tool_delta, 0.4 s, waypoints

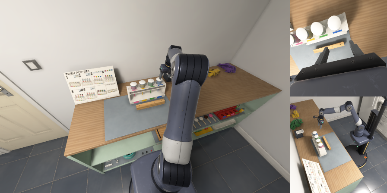R 157 457 664, -8 96 25, 95 0 30, 68. Base. Head -17 46. Camera 744, 0 72 70, 100 0 0

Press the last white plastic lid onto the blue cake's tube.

done
